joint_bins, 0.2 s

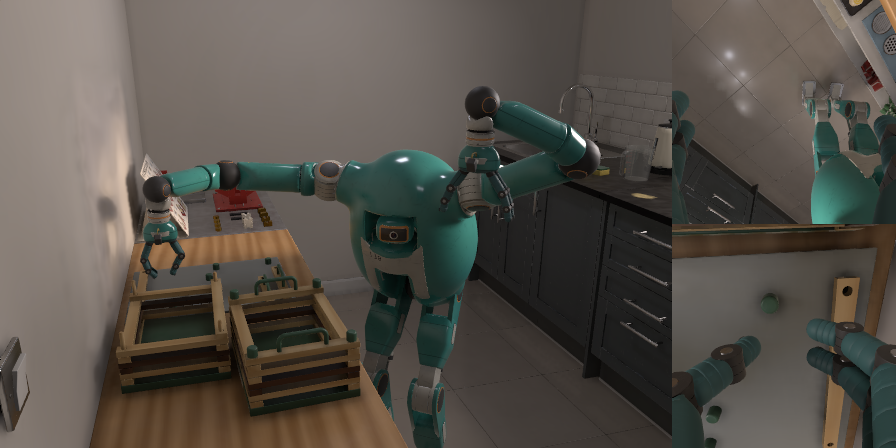R joints 82 86 -51 72 92 -94 54, 537 -519 926, 2 -2 -100, 68 -74 3, 32, tips 0 -25 145, 12 24 146, -12 24 147. L joints 140 92 -77 103 -58 115 -41, 399 313 1169, 0 0 -100, 0 -100 0, 126, tips 0 75 145, 12 -74 147, -12 -74 147. Torso joints 412. Base. Camera 1659 639 1552, -84 -45 -31, -47 88 -2

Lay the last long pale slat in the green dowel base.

119 134 130 108 131 133 101 65 128 128 128 128 128 128 128 128 128 128 128 128 128 128 128 128 255 128 128 128 128 128 128 128 128 128 128 128 128 128
